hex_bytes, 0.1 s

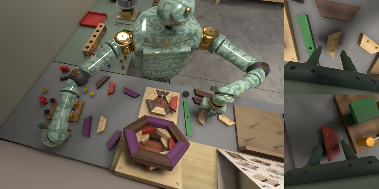R -447 765 202, -36 88 31, 26 -23 94, 56. L 351 718 292, -1 100 0, 93 0 -37, 55. Base. Camera 790, -1 87 50, 100 1 0

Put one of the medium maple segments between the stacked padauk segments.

8098077EE8008008007DD8008008008008008007EF800800800
